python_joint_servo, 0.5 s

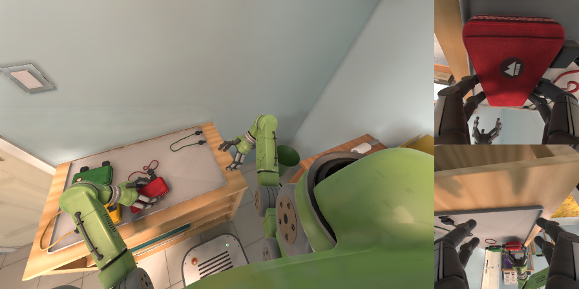R joints 27 -20 75 53 114 -161 -114, 452 -218 87, 5 64 -76, -100 8 0, 103, tips 18 -60 146, 18 59 146, -18 59 146, -18 -59 146. L joints 18 -34 65 81 89 -139 -114, 430 163 60, 17 -53 -83, 95 30 0, 83, tips 18 52 148, 18 -47 148, -18 -45 147, -18 48 148. Torso joints 726. Base. Head -22 52. Camera 102 -28 704, 57 -23 -79, -37 -93 0
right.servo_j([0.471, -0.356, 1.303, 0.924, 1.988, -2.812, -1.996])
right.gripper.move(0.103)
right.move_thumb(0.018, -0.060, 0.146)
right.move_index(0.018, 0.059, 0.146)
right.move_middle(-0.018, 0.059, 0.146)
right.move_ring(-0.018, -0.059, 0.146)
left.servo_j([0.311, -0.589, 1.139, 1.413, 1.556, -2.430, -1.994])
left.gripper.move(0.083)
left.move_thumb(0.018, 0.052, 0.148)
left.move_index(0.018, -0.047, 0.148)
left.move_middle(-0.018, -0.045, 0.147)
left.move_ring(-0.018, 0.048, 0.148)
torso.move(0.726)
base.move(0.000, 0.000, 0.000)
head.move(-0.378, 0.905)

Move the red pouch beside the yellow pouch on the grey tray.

right.servo_j([0.471, -0.357, 1.303, 0.926, 1.987, -2.812, -1.996])
right.move_middle(-0.018, 0.060, 0.146)
right.move_ring(-0.018, -0.060, 0.146)
left.servo_j([0.334, -0.575, 1.087, 1.409, 1.535, -2.420, -2.064])
left.gripper.move(0.068)
left.move_thumb(0.018, 0.050, 0.149)
left.move_index(0.018, -0.039, 0.147)
left.move_middle(-0.018, -0.035, 0.147)
left.move_ring(-0.018, 0.035, 0.147)
